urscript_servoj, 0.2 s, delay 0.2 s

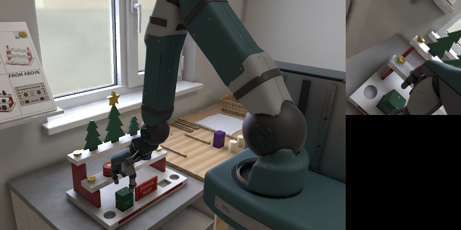R joints 86 36 138 -30 0, 103 -416 920, 0 0 -100, 7 -100 0, 32, tips 15 14 124, 15 79 126, 6 44 74. Torso joints 740. Base. Camera 572 221 1439, -68 -64 -35, -70 72 3
servoj([1.5046, 0.6211, 2.4087, -0.5299, -0.0028])
rq_move(169)
set_thumb([0.015, 0.014, 0.124])
set_index([0.015, 0.079, 0.126])
set_middle([0.006, 0.044, 0.074])
set_torso([0.740])
set_base([0.000, 0.000, 0.0000])

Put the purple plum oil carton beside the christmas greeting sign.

servoj([1.5088, 0.6187, 2.4100, -0.5291, -0.0051])
set_middle([0.007, 0.044, 0.074])
set_base([-0.004, 0.000, 0.0000])
